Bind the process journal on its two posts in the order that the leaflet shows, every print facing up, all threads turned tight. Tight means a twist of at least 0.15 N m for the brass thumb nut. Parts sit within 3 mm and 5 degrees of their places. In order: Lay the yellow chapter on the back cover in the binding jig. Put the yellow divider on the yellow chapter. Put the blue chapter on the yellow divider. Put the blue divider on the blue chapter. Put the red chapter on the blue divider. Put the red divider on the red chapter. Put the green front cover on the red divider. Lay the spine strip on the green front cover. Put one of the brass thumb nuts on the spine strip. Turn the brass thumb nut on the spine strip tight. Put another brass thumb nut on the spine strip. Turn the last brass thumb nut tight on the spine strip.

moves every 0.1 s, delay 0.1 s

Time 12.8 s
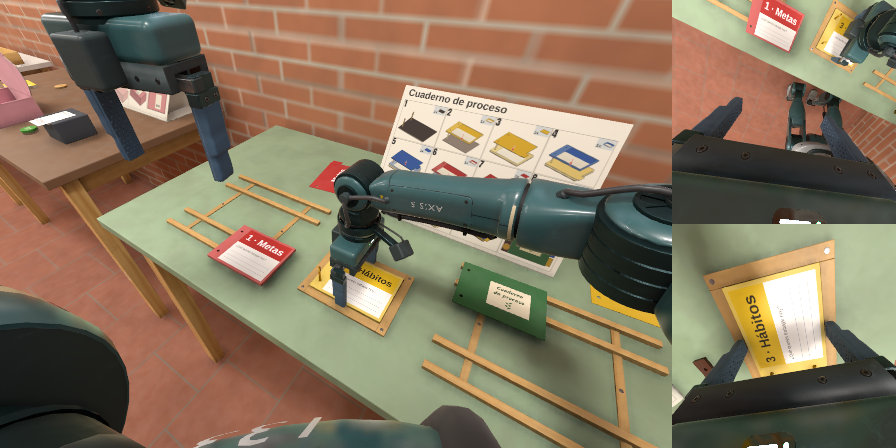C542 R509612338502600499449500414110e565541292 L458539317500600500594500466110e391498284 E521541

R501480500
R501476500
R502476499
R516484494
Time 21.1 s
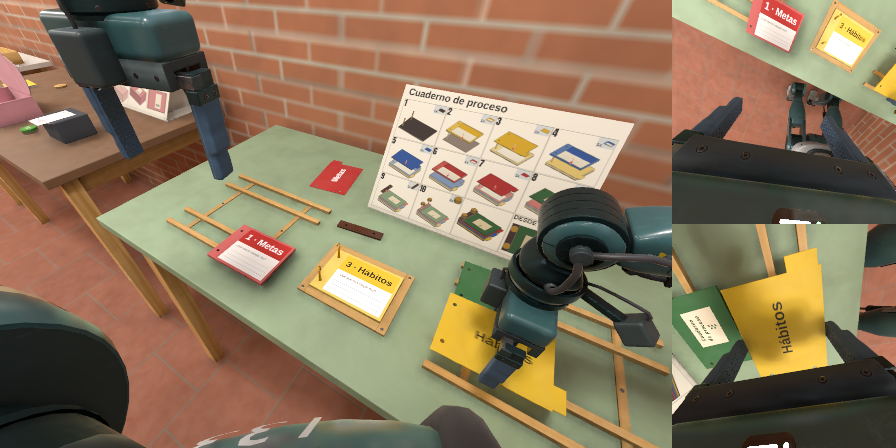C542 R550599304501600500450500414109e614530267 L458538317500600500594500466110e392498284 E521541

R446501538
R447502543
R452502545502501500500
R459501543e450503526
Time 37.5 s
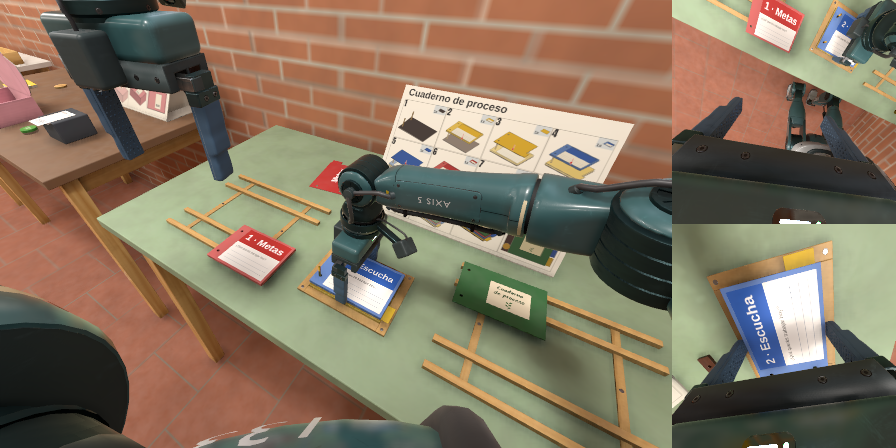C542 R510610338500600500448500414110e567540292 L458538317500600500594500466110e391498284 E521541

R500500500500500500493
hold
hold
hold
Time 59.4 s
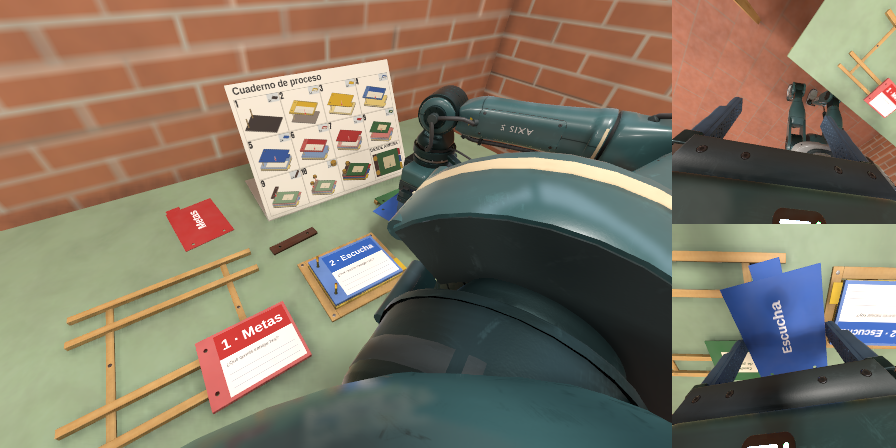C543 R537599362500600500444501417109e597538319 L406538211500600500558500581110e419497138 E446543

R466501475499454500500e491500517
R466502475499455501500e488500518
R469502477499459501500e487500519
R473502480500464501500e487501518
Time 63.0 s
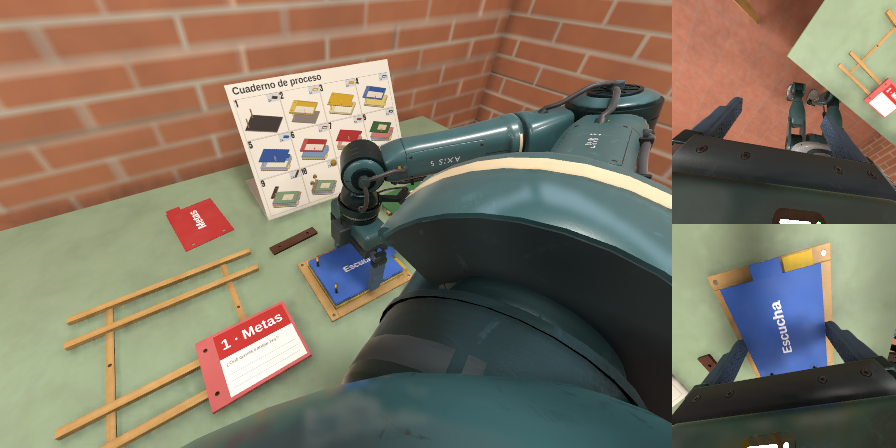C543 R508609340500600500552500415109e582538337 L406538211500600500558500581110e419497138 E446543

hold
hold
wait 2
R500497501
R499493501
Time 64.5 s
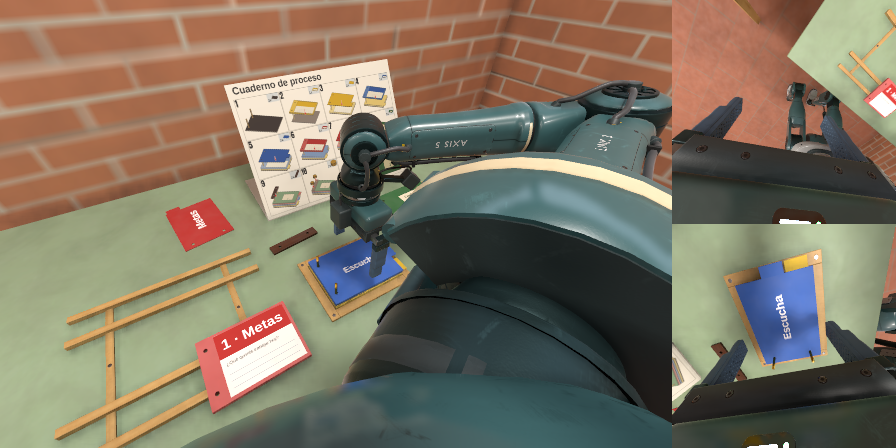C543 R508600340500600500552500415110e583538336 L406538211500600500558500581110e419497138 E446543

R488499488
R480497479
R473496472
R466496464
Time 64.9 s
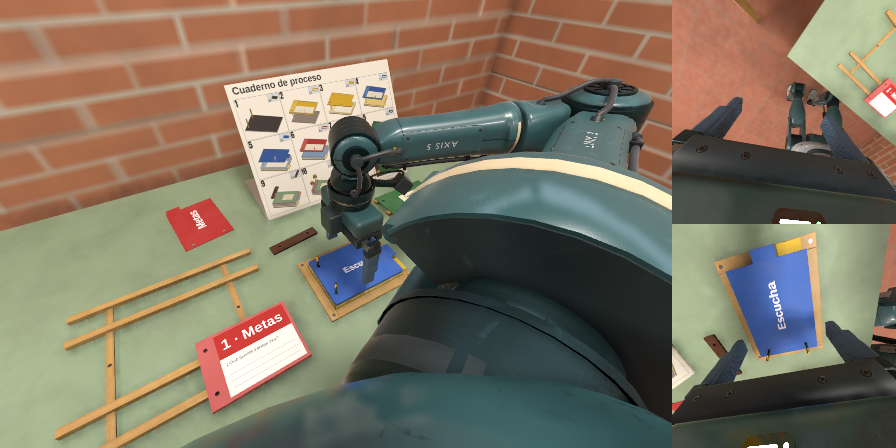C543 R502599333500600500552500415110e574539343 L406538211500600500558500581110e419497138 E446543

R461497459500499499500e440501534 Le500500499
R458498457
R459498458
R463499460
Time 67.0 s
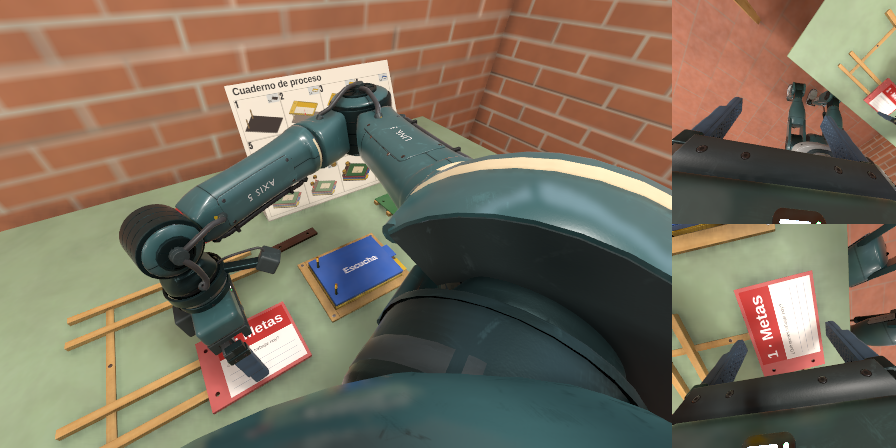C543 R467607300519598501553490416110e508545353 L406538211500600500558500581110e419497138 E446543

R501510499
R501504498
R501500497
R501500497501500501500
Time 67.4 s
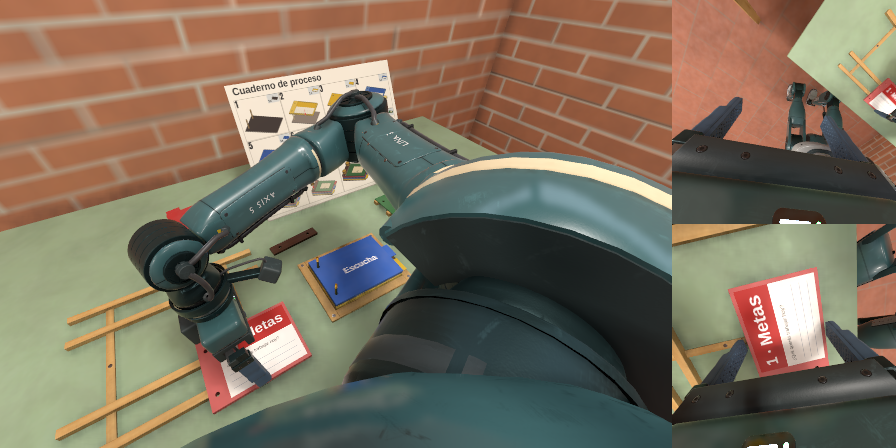C543 R467610299519598500553490416110e508546353 L406538211500600500558500581110e419497138 E446543

R502503497505499503500
R503506498508498506500
R502505498504500507500
R501503499498501507500
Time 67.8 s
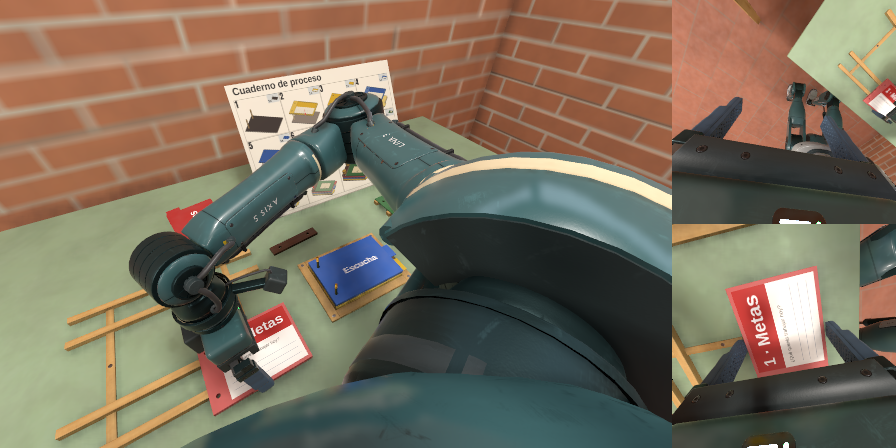C543 R468612298512599508554500416110e507547353 L406538211500600500558500581110e419497138 E446543

R500502500494501508500
R500501500494500509495
R500500500496500505500
R500500500498500502493
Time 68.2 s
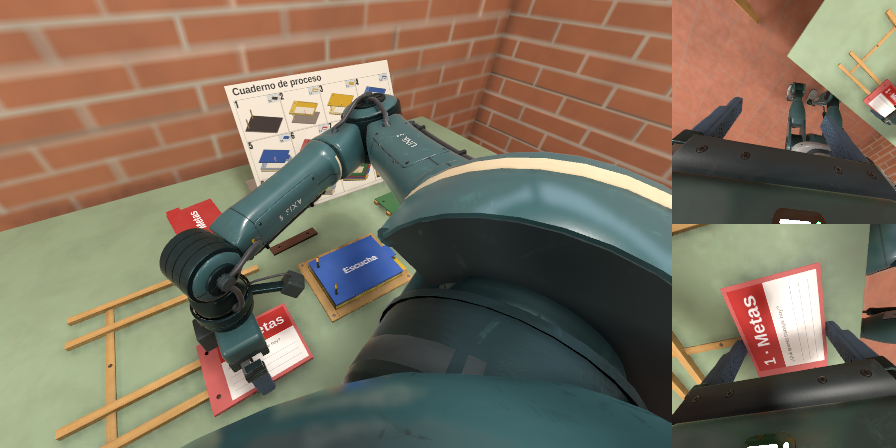C543 R468612298501600501554500416110e515547355 L406538211500600500558500581110e419497138 E446543

R500500500500500500504
R500500500500500500500
R500497500
R500493500e500493501
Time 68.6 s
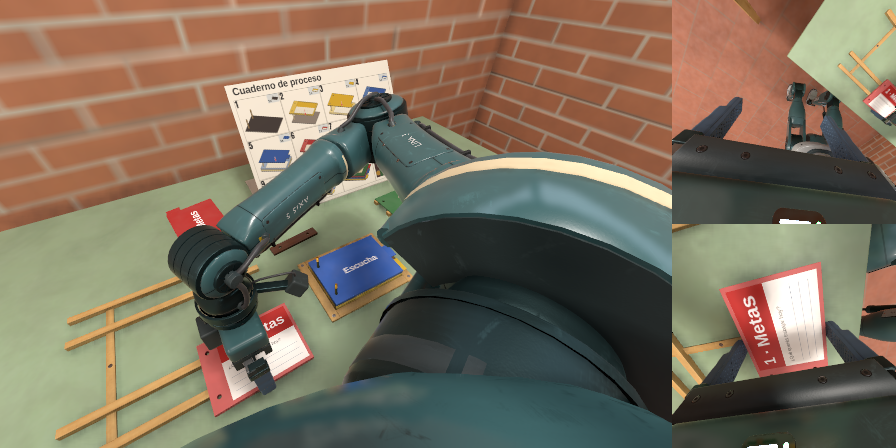C543 R468612298501600500554500416109e516547355 L406538211500600500558500581110e419497138 E446543

R499486500
R500479500
R500474500
R500473500500500501500
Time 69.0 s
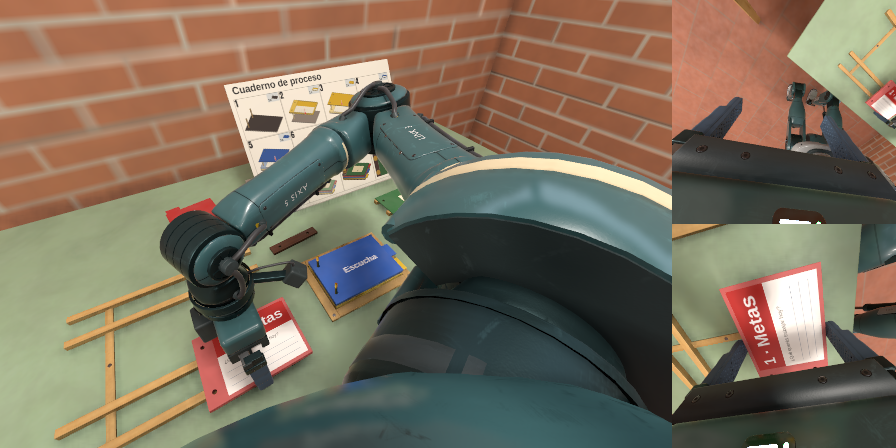C543 R468604298501600500554500416109e516542355 L406538211500600500558500581110e419497138 E446543

R500479500
R500487500
R500494500
R499498500
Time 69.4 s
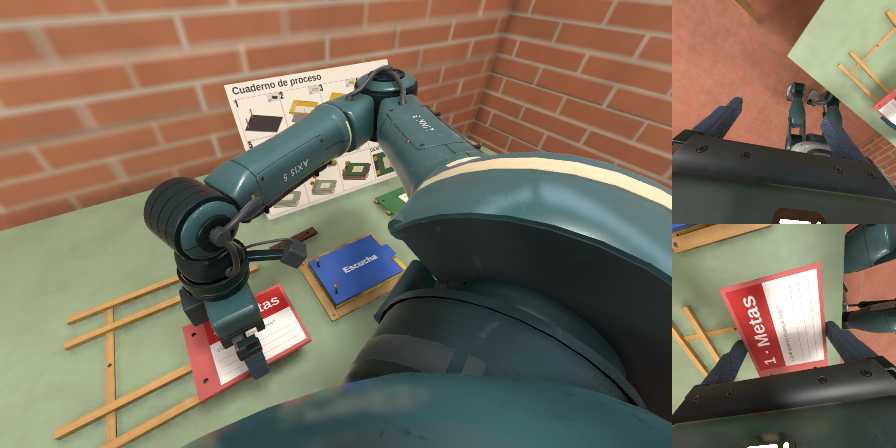C543 R468596298500600500554500416109e516539356 L406538211500600500558500581110e419497138 E446543

hold
hold
R506500506
R514500513
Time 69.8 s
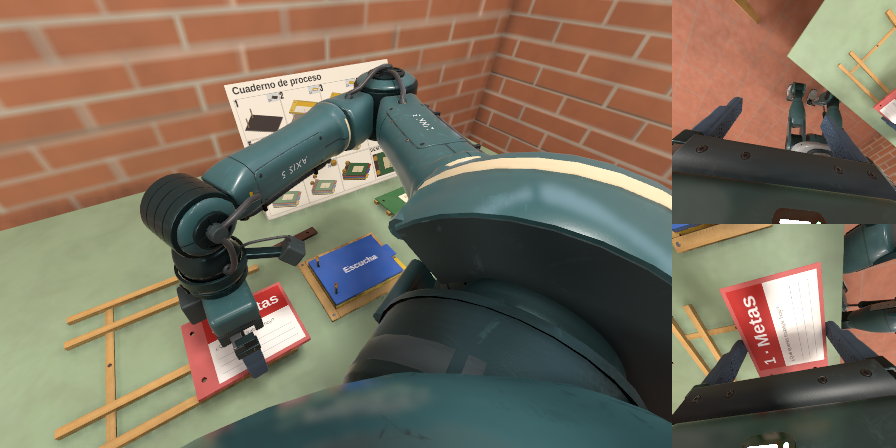C543 R468596298500600500554500416109e518539356 L406538211500600500558500581110e419497138 E446543

R524500522
R531500530500501499500
R540500538
R546501544
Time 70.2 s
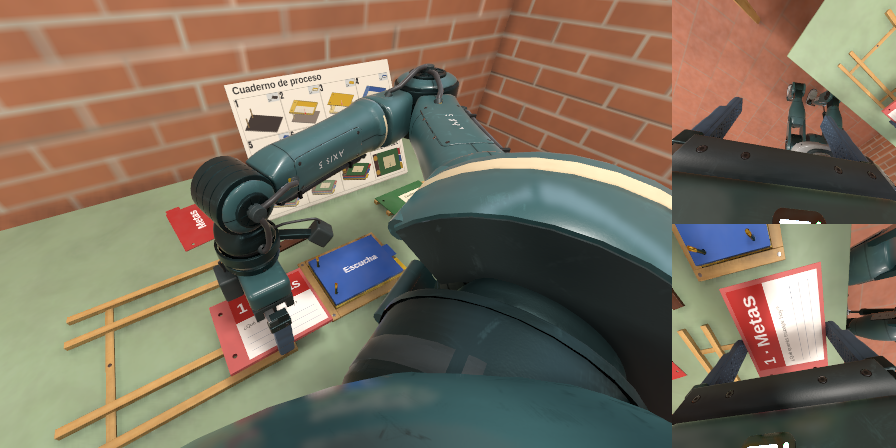C543 R479596310500600500553500415109e543539356 L406538211500600500558500581110e419497138 E446543

R548502546
R548503545501501499500
R543504541
R538504537
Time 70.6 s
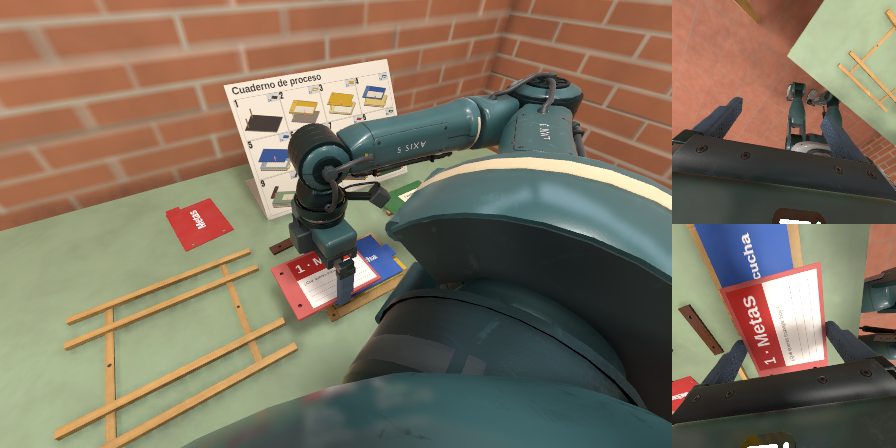C543 R500597329501600500552500415109e575539342 L406538211500600500558499581110e419497138 E446543

R530503529e530500475
R522503522e519501483
R514502514500500499500e511501490
R509501509e506500495
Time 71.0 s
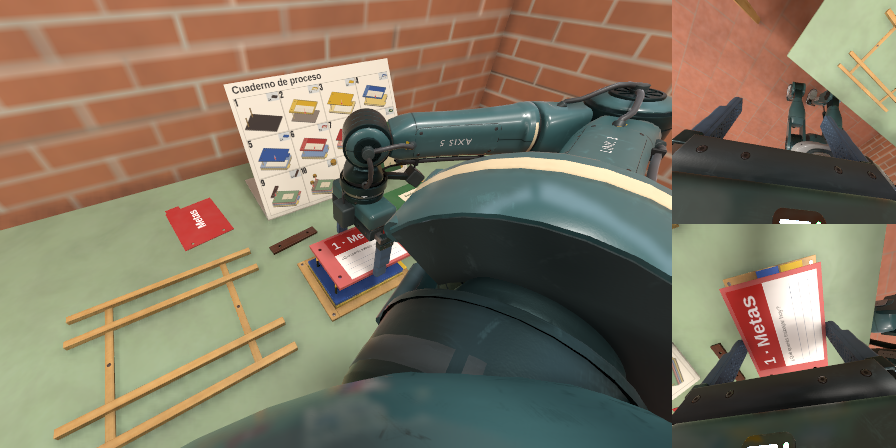C543 R511599341501600500553499415109e586538334 L406537211500600500558500581110e419497138 E446543

R504500504e503500498
Re501500499
hold
hold
R493501496
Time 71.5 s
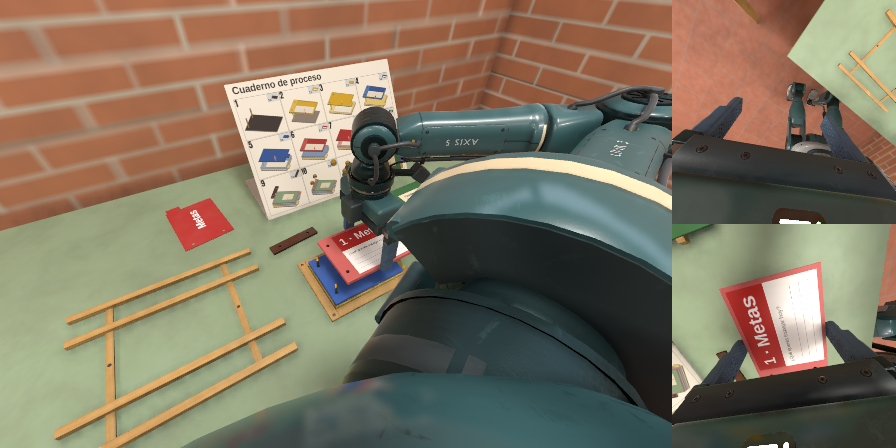C543 R513599343502600500552499415109e586539333 L406538211500600500558500581110e419497138 E446543

R487503493500501500500
R488505493
R492505495500500501500
hold
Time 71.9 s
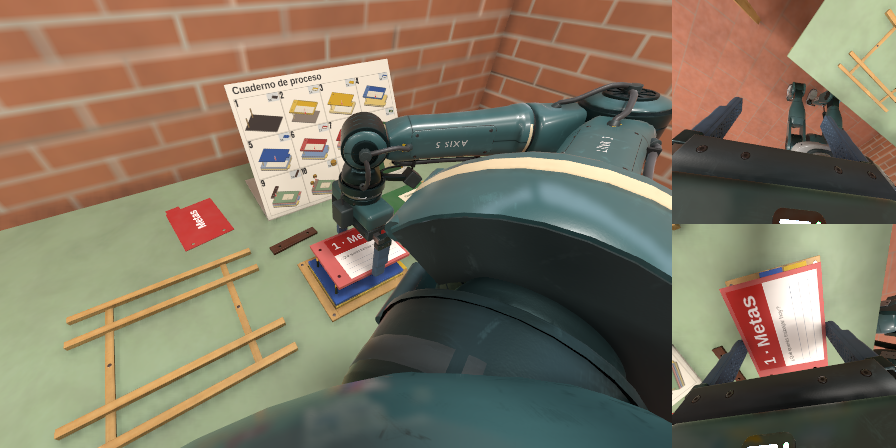C543 R509601340502600500552499414109e582539337 L406538211500600500558500581110e419497138 E446543

hold
hold
R499501500
R499502500
R500503500
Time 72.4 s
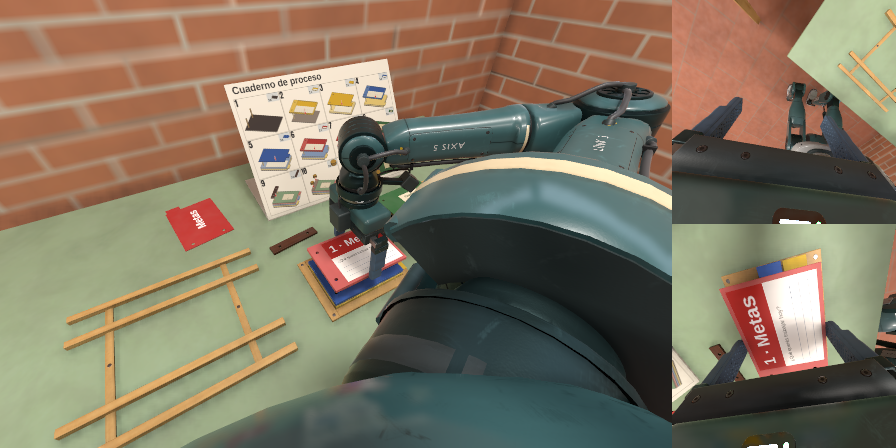C543 R508601340501600500552500415109e582539337 L406538211500600500558500581110e419497138 E446543

R500505500
R500507500
R500509500
R500509500
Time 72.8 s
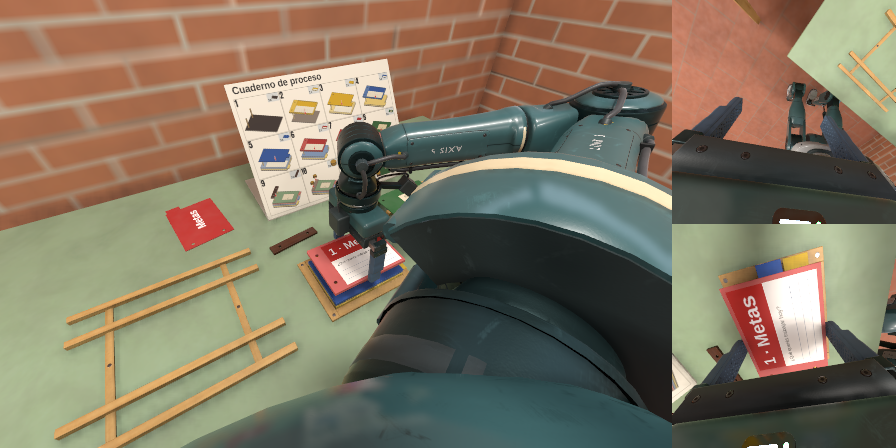C543 R508605340501600500552500415109e582538338 L406538211500600500558500581110e419497138 E446543

R500509500
R500506500
R500503500
R500501500
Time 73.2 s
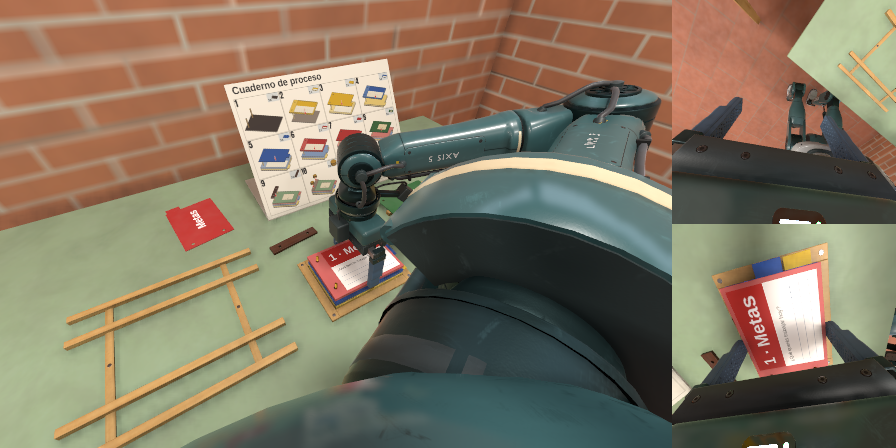C543 R508607340501600500552500415109e581538338 L406538211500600500558500581110e419497138 E446543

hold
hold
R500500500500500500510
hold
hold
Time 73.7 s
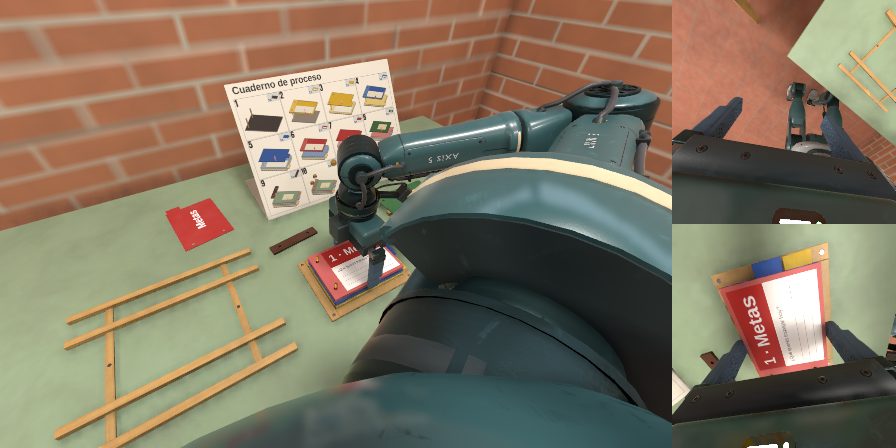C543 R508608340501600500552500415110e581538338 L406538211500600500558500581110e419497138 E446543

hold
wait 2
R500498501
R500494501
R500487501
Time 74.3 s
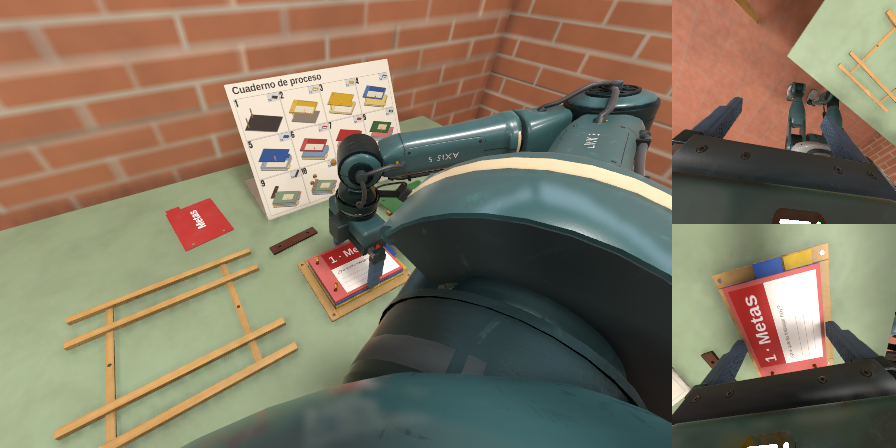C543 R508606340501600500552499415110e581538338 L406538211500600500558500581110e419497138 E446543

R500482500
R500484500
R497490501500499500500
R485495506500492500500
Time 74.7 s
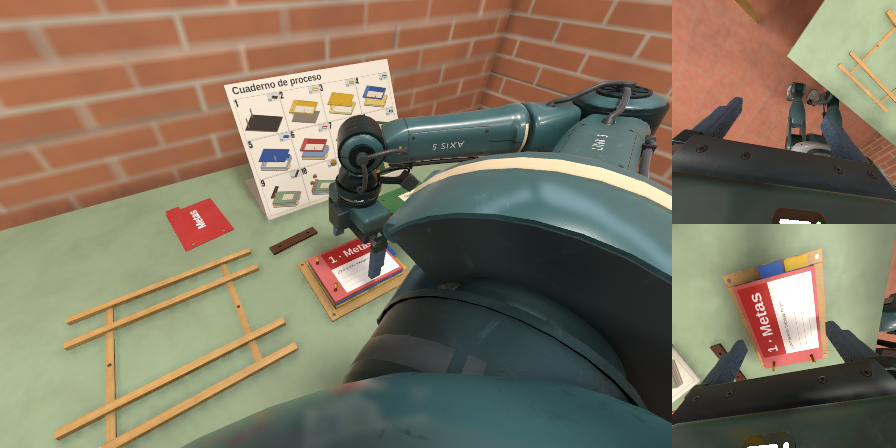C543 R507600340501600500552500415110e582538338 L406538211500600500558500581110e419497138 E446543

R470497513500483500500
R456498518500475500500
R447498521500470500500e448501533
R443497523500468500500e444499529
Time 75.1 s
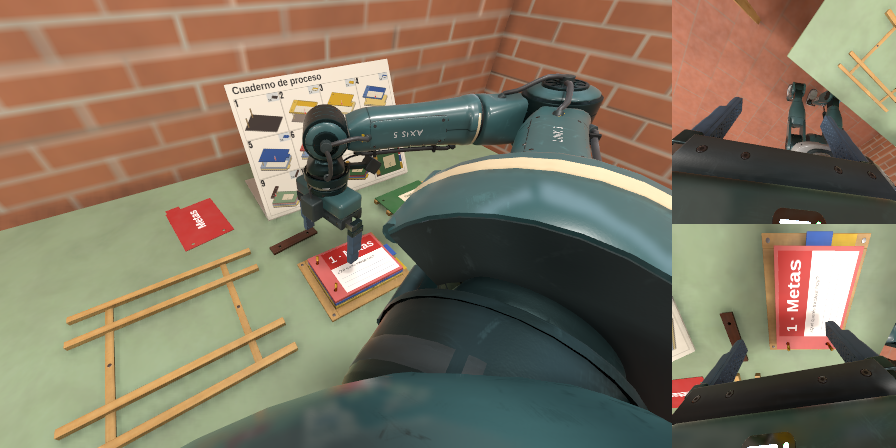C543 R487599348501600500582499443110e564540349 L406538211500600500558500581110e419497138 E446543

R442497524500467501500e444498523
R443498524500467501500e445498517
R443498524500468501500e444498512
R443499524500468501500e444499507
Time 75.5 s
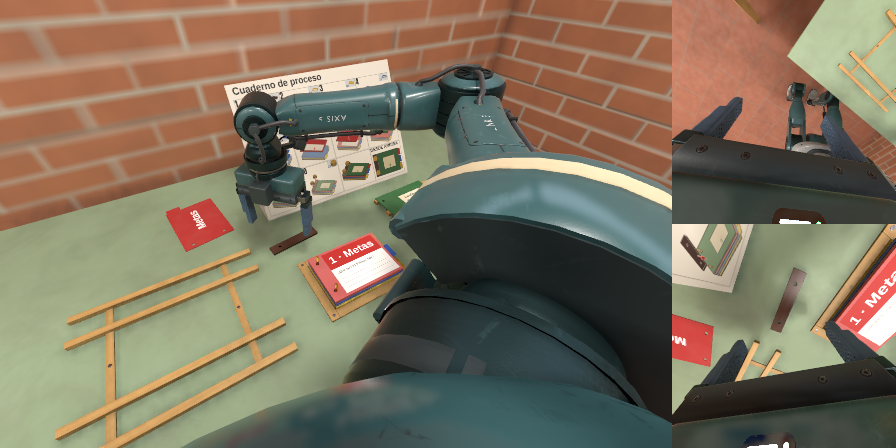C543 R464598357501600500598499483110e539539356 L406538211500600500558500581110e419497138 E446543

R443499524501468501500e443499502
R443500524501468501500
R443500524500468501500
R448500522500471501500
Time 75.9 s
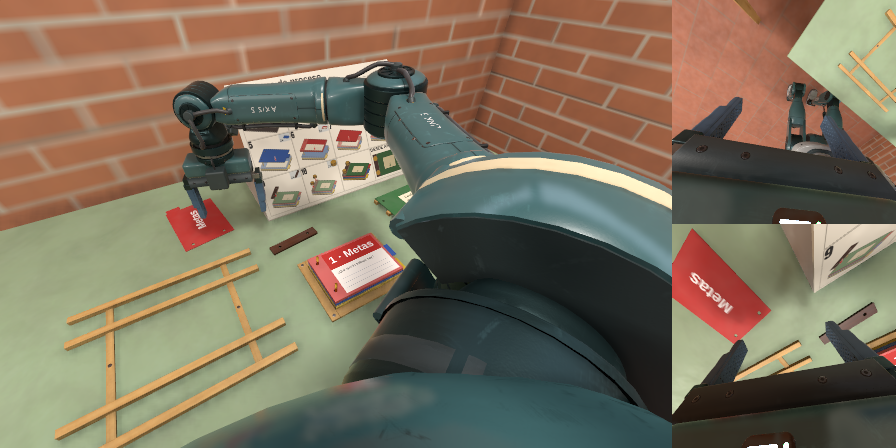C543 R436597368500600499593500536110e513539355 L406538211500600500558500581110e419497138 E446543

R456500519501474501500
R465500516501480501500
R474500512501485500500
R483500508501490500500
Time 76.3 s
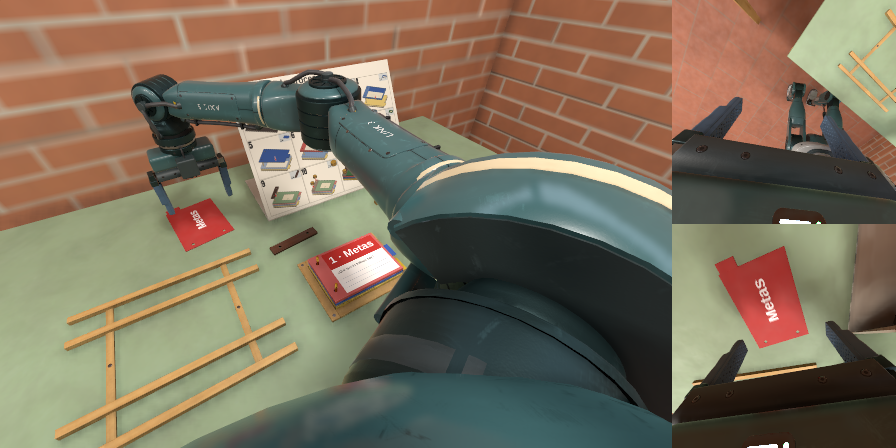C543 R423597373500600499581500559110e493540347 L406538211500600500558500581110e419497138 E446543

R490500506501494501500
hold
hold
R500500500
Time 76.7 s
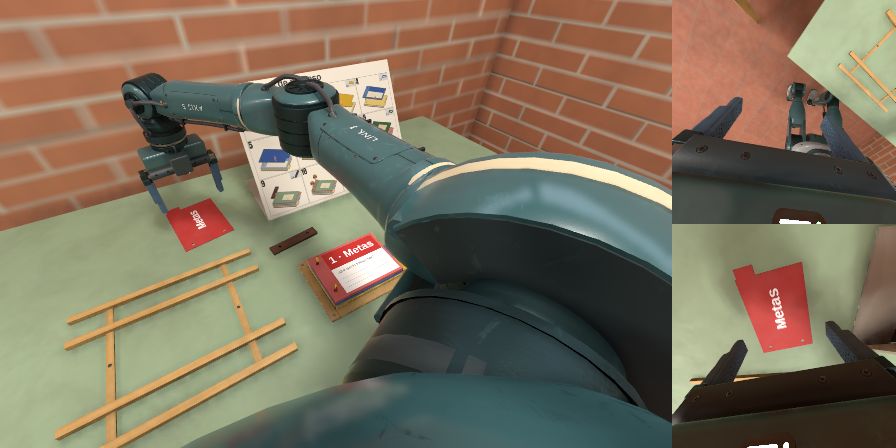C543 R420597374500600500577500564110e490540345 L406538211500600500558500581110e419497138 E446543

hold
R499501500501500500500
R497505501504500501500
R494510500508499501500
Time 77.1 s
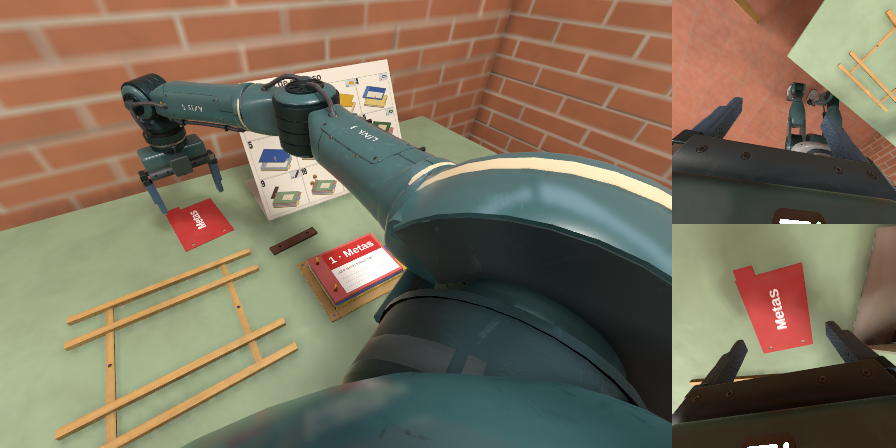C543 R419598374499600503577499564110e490540346 L406538211500600500558500581110e419497138 E446543

R493517500510499502500
R493523500510500502500
R495524501507500501500
R497521500504500501500
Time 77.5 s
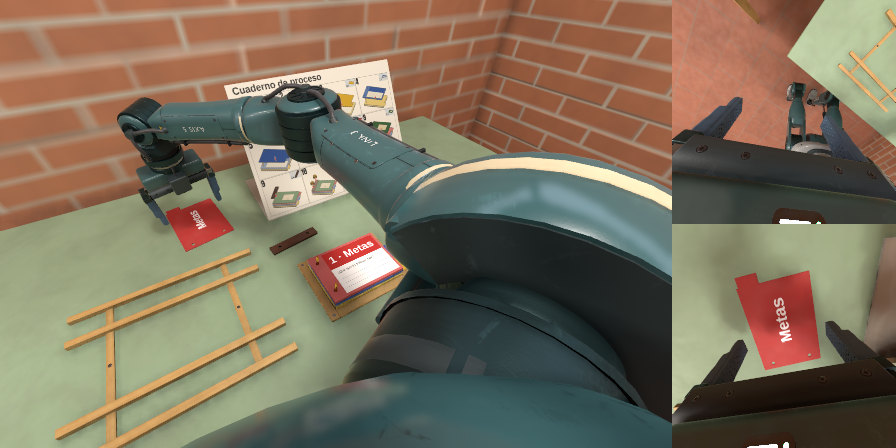C543 R417607374497599516577492563110e490543346 L406538211500600500558500581110e419497138 E446543

R500518500
R500514500
R500509501
R501504501
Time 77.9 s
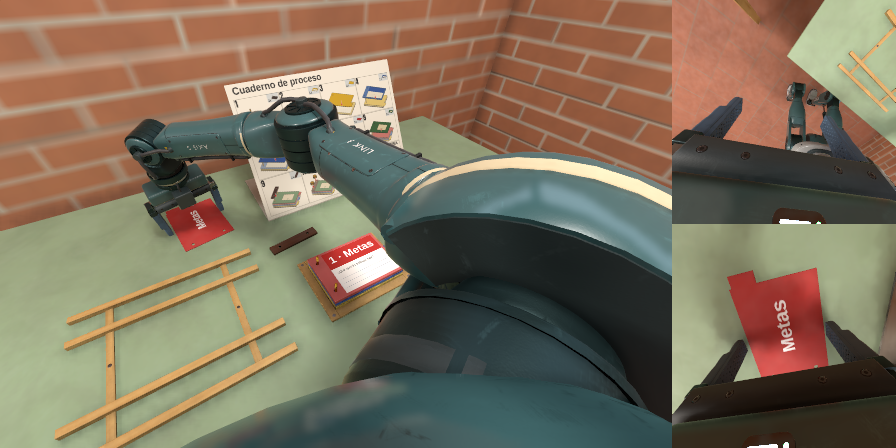C543 R416613374496598517577492563110e490546345 L406538211500600500558500581110e419497138 E446543

R503501502
R504502503500500500500
R504504503497499503500
R504506504494499506500
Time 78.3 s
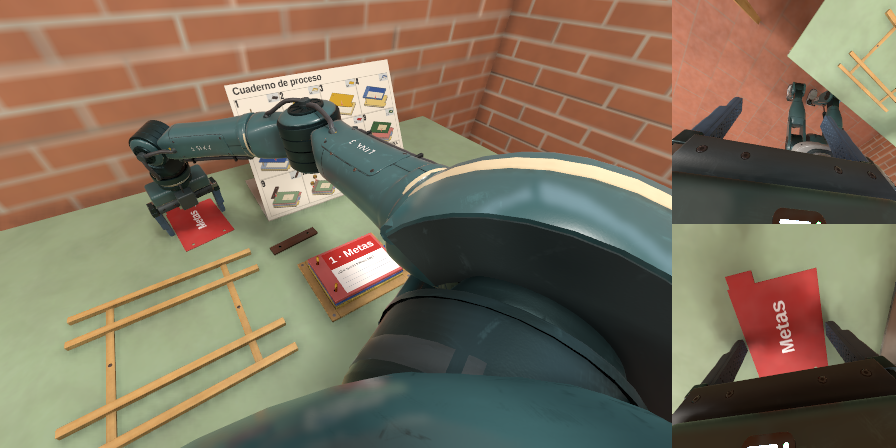C543 R417614375493599515577496564110e492547347 L406538211500600500558500581110e419497138 E446543

R503505503494500502500
R502503501494501495500
R501503500493501492500
R500503500492500493493
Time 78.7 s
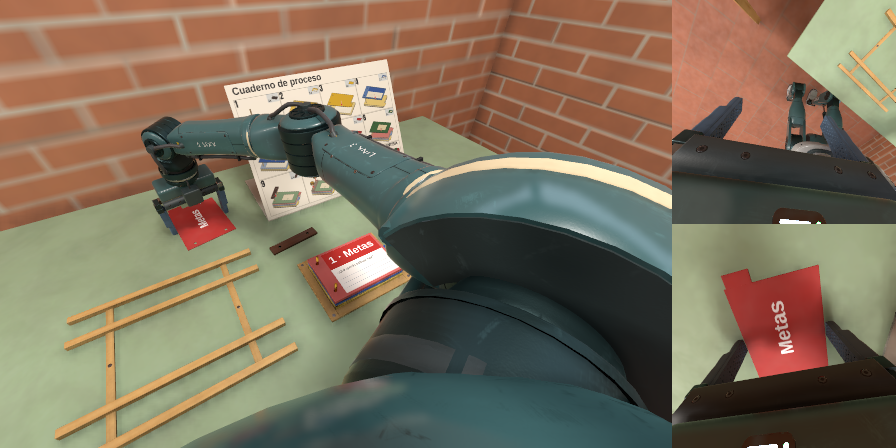C543 R418615376497600503577500564110e488548344 L406538211500600500558500581110e419497138 E446543

R500502500495500496495
R500502500499500498494
hold
hold
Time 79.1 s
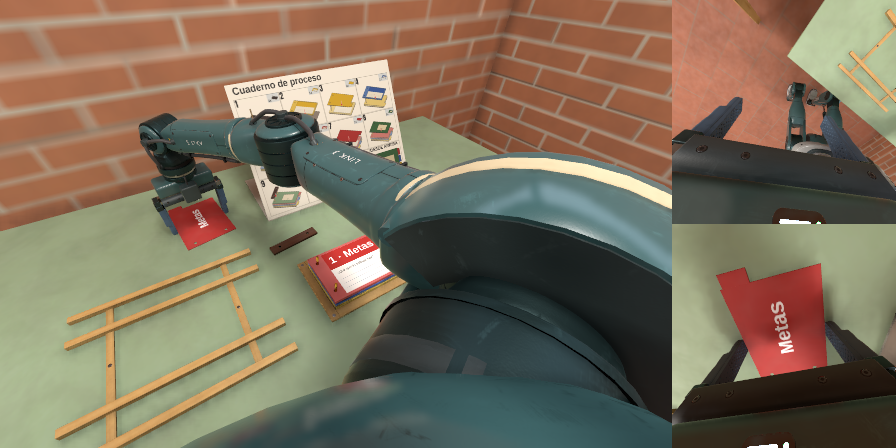C543 R418615376500600500577500564109e484549341 L406538211500600500558500581110e419497138 E446543

R500499500
R500494500
R500483500500500500500
R500474500
R500470500
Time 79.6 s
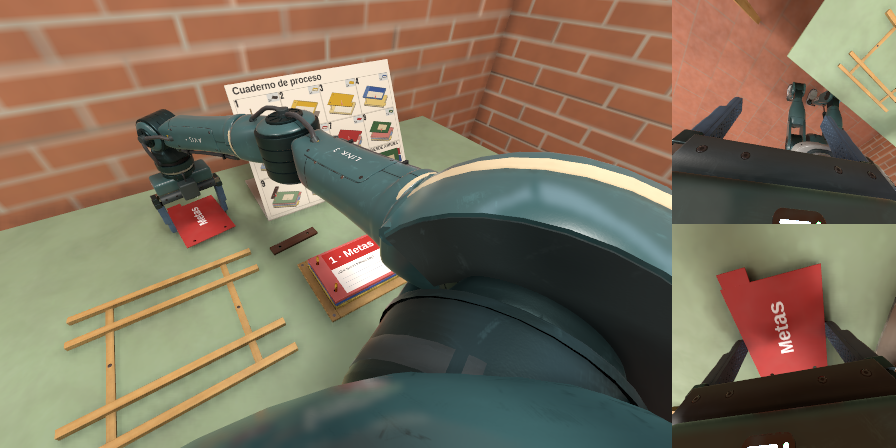C543 R418610376500600500577500564109e485545342 L406538211500600500558500581110e419497138 E446543

R500470500
R500477499
R500485500
R500493500
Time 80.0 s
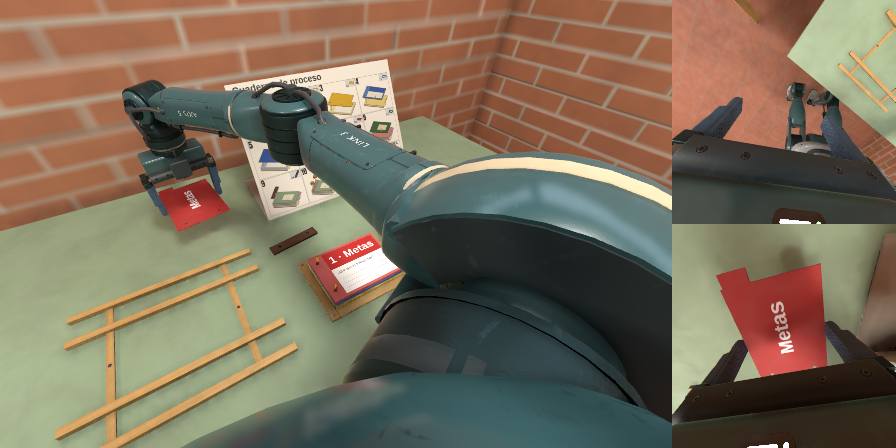C543 R418599375500600500577500564109e486541343 L406538211500600500558500581110e419497138 E446543

hold
R500500500
hold
hold
R505500496500504500500
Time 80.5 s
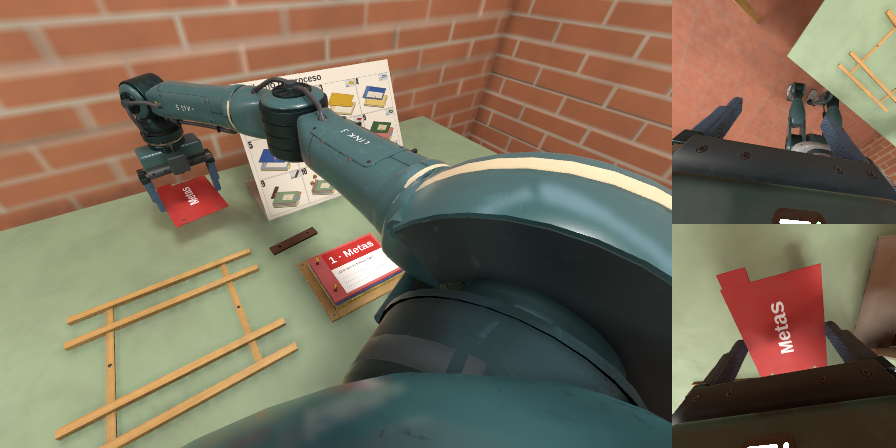C543 R418598375500600500577500564109e486540343 L406538211500600500558500581110e419497138 E446543

R511500490500509500500
R519500484500515500500
R526500477499520500500
R534500470499526500500
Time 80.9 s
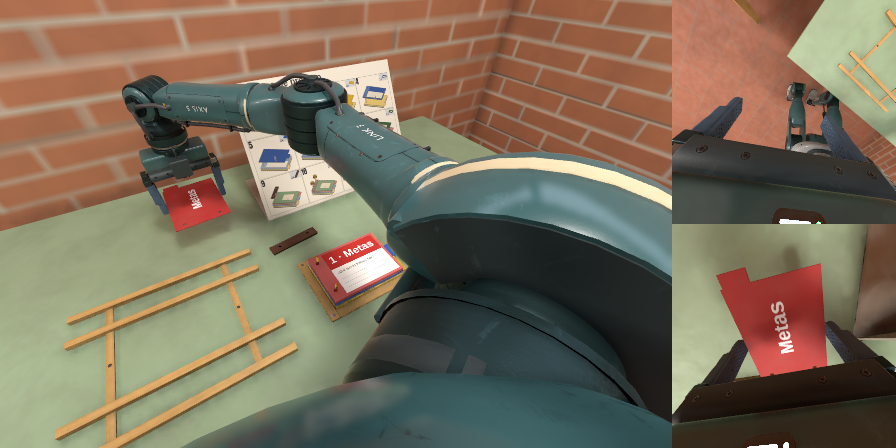C543 R426598369500600501589500546109e499540350 L406538211500600500558500581110e419497138 E446543

R539500465499531499500e547495516
R541501464499532499500
R540501463499532499500
R541502463499532499500
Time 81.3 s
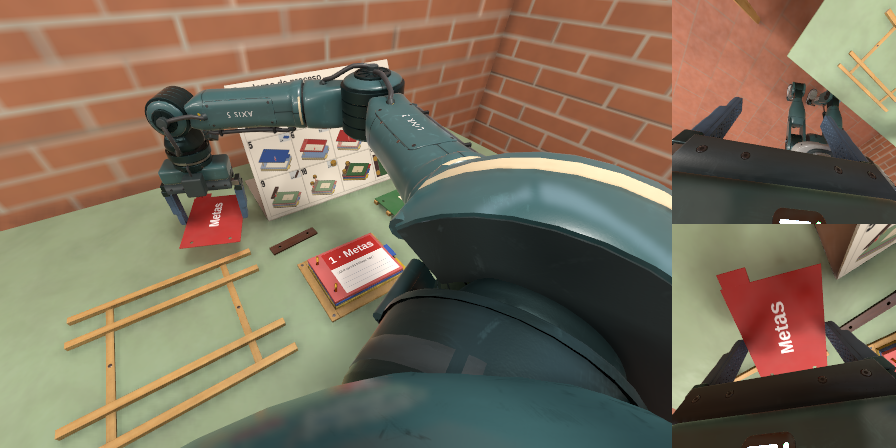C543 R441598356500600501600500507109e518539356 L406538211500600500558500581110e419497138 E446543

R540503464499532499500
R537503468499529500500
R532503472500525500500
R525502477500520499500
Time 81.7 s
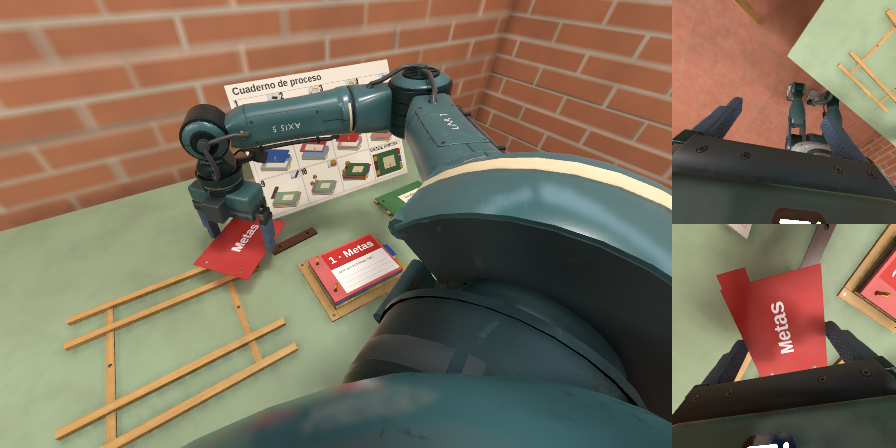C543 R458599342500600500593500463109e533539357 L406538211500600500558500581110e419497138 E446543

R519502483499515499500
R512501489499510499500
R507501493500506500500
R503501497500503500500
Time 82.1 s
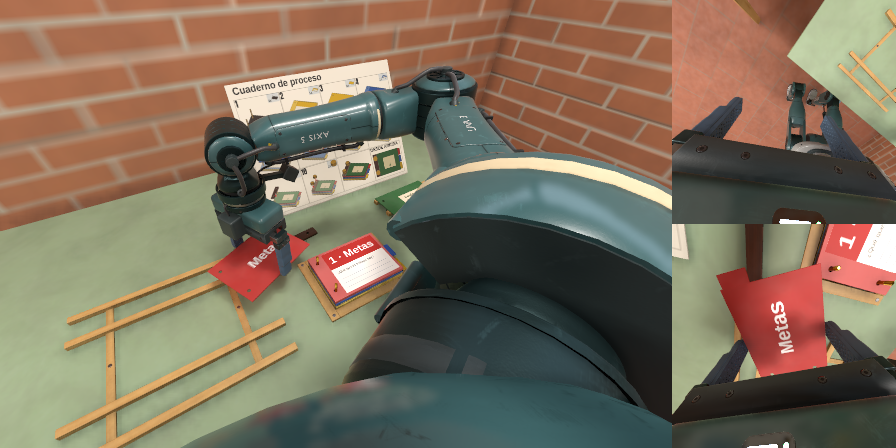C543 R466600335501600500583499444109e537540357 L406538211500600500558500581110e419497138 E446543

hold
hold
B500500496
B500500485
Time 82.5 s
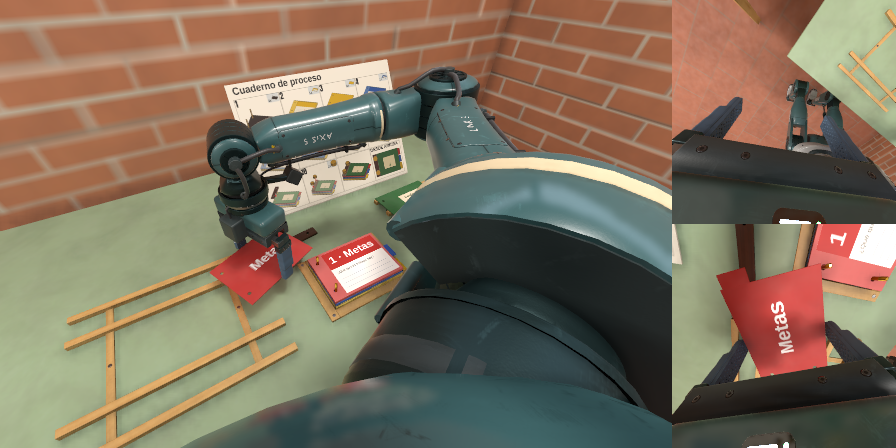C543 R466600335501600500582499443109e538540357 L406538211500600500558500581110e419497139 E446543

B501500469
B501499454
B501499443
B501500436
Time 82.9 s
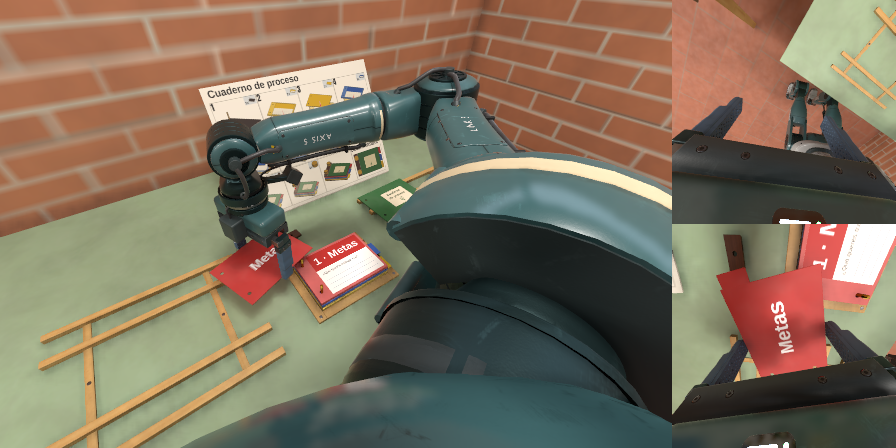C543 R466600335501600500582499443109e537540357 L406538211500600500558500581110e419497138 E446543

B502500432
B502500433
R500500500 B502500438
B501499447
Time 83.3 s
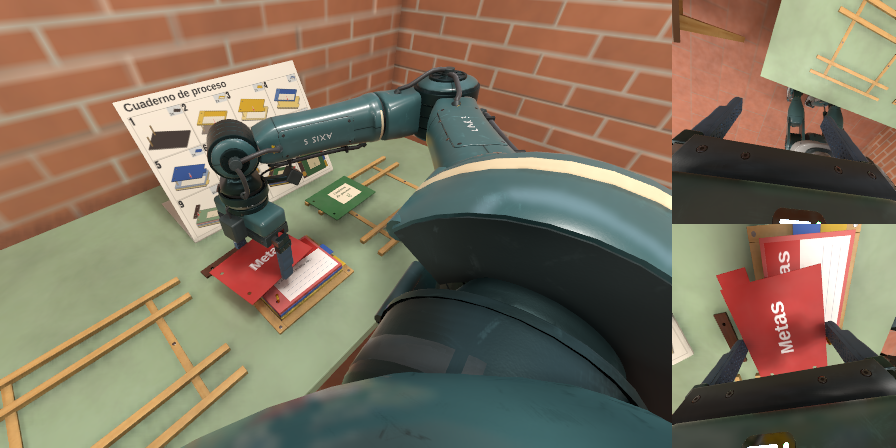C543 R466600335501600500582499443109e537540356 L406538211500600500558500581110e419497138 E446543

B501499460
B500500475
B500500490
hold
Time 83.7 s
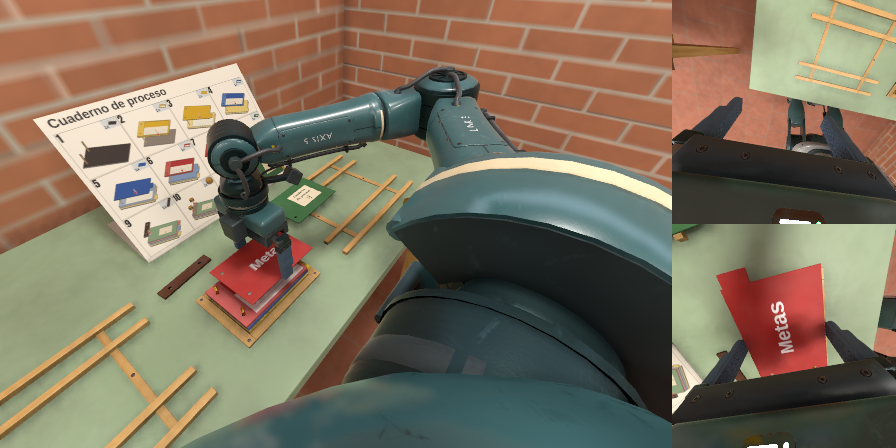C543 R466600335501600500582499443109e537540356 L406538211500600500558500581110e419497138 E446543

hold
hold
hold
R495501493
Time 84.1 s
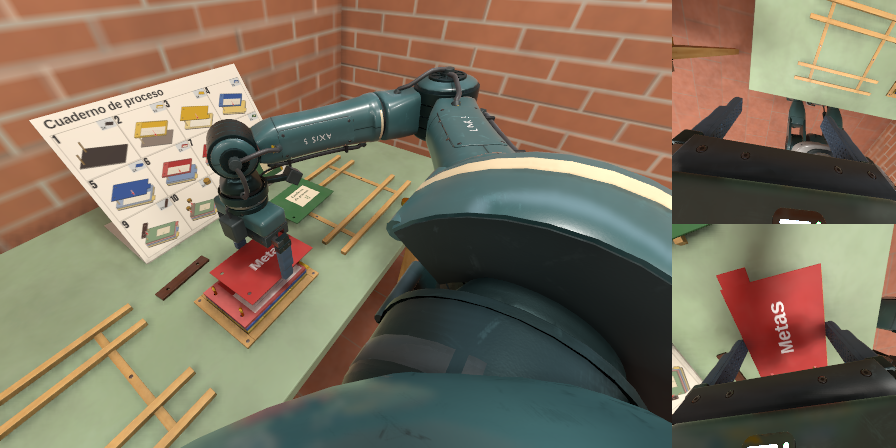C543 R466600335501600500582499443109e537540357 L406538211500600500558500581110e419497138 E446543

R491503488
R491504488
R494505492
R498503496
